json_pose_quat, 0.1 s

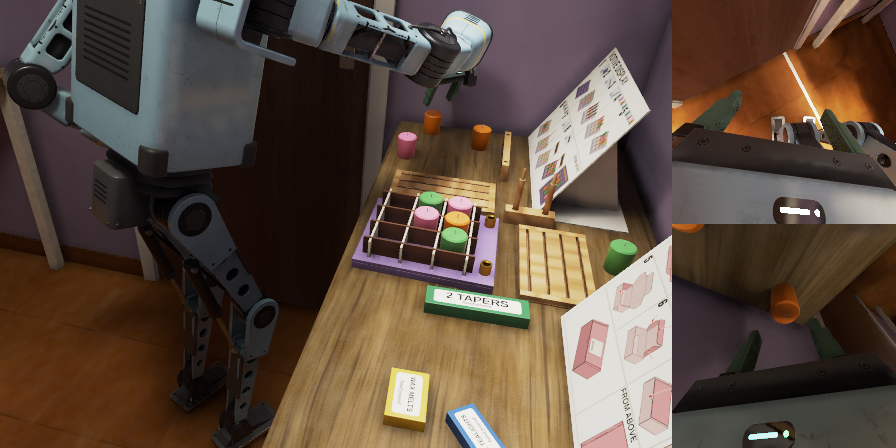R 631 -199 900, 10 36 -93, -96 27 0, 67. L 138 196 638, 52 -16 -84, -18 -98 7, 110. Base. Camera -601 -1012 1447, 60 57 -55, 70 -71 3
{"right": {"position": [0.631, -0.199, 0.900], "rotation": [0.155, -0.594, 0.781, 0.116], "gripper": 0.067}, "left": {"position": [0.138, 0.196, 0.638], "rotation": [0.061, 0.956, -0.078, 0.278], "gripper": 0.110}, "base": [0.000, 0.000, 0.000]}

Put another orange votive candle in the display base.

{"right": {"position": [0.630, -0.197, 0.893], "rotation": [0.155, -0.595, 0.780, 0.116]}}
